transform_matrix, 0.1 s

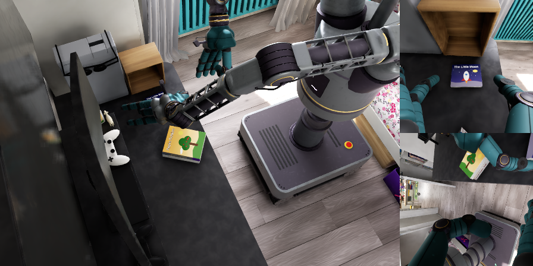R 528 -144 196, 19 70 -69, 16 -72 -68, 102, tips 0 34 167, 37 163 207, 0 164 206, -37 164 206. L 790 -225 69, 4 -68 -73, -100 -4 -1, 159, tips 0 95 232, 37 -165 206, 0 -93 234, -37 -164 207. Camera 1003 683 1602, -18 -41 -90, -92 39 2
right matrix: 0.968 0.164 0.192 0.528 -0.016 -0.718 0.696 -0.144 0.252 -0.677 -0.692 0.196; gripper: 0.102; thumb: 0.000 0.034 0.167; index: 0.037 0.163 0.207; middle: 0.000 0.164 0.206; ring: -0.037 0.164 0.206
left matrix: 0.021 -0.999 0.040 0.790 -0.727 -0.043 -0.685 -0.225 0.686 -0.015 -0.728 0.069; gripper: 0.159; thumb: 0.000 0.095 0.232; index: 0.037 -0.165 0.206; middle: 0.000 -0.093 0.234; ring: -0.037 -0.164 0.207

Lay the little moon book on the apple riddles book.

right matrix: 0.968 0.163 0.193 0.528 -0.018 -0.718 0.696 -0.144 0.252 -0.677 -0.692 0.196; index: 0.037 0.164 0.206; middle: 0.000 0.164 0.205; ring: -0.037 0.163 0.207
left matrix: 0.024 -0.999 0.042 0.793 -0.728 -0.047 -0.684 -0.236 0.686 -0.014 -0.728 0.058; gripper: 0.138; thumb: 0.000 0.083 0.232; middle: 0.000 -0.080 0.234; ring: -0.037 -0.165 0.207
